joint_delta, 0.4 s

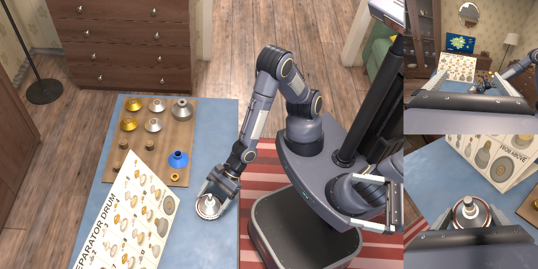R joints -31 41 -14 117 22 -18 152, 535 -27 37, 68 25 -68, 35 -94 0, 88. L joints 19 -34 -21 116 60 77 89, 300 288 412, 77 -64 -7, -63 -77 8, 110. Torso joints 439. Base. Camera 816 534 1213, -25 -57 -78, -91 41 0

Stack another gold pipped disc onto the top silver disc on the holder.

R486474490520509507493500
